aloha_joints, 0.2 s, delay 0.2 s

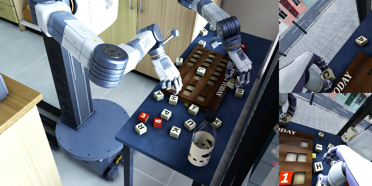R joints 86 21 -107 119 -137 95 -48, 470 -31 834, 7 12 -99, 90 -44 1, 38, tips 15 21 124, 24 73 125, 6 73 125, -10 39 64, -21 39 59. L joints 64 32 -66 82 52 -63 29, 671 129 837, -3 -1 -100, -94 33 2, 26, tips 15 -26 124, 23 -67 125, 6 -67 125, -10 -42 56, -22 -42 51. Torso joints 636. Base. Camera 767 -810 1588, -35 63 -69, 86 51 3
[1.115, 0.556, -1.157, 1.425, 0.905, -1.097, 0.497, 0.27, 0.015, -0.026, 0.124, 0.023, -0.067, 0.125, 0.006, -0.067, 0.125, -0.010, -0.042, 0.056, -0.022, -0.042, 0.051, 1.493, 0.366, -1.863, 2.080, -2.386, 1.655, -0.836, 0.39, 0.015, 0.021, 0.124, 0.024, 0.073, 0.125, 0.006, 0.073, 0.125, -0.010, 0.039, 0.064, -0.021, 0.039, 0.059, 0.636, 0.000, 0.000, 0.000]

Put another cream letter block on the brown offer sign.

[1.038, 0.658, -1.106, 1.621, 0.627, -1.439, 1.222, 0.11, 0.016, -0.040, 0.120, 0.022, -0.060, 0.124, 0.005, -0.062, 0.123, -0.010, -0.043, 0.056, -0.022, -0.042, 0.051, 1.506, 0.482, -1.885, 1.983, -2.177, 1.782, -0.628, 0.39, 0.016, 0.021, 0.124, 0.024, 0.073, 0.125, 0.006, 0.074, 0.125, -0.010, 0.040, 0.065, -0.021, 0.039, 0.059, 0.637, 0.000, 0.000, 0.000]
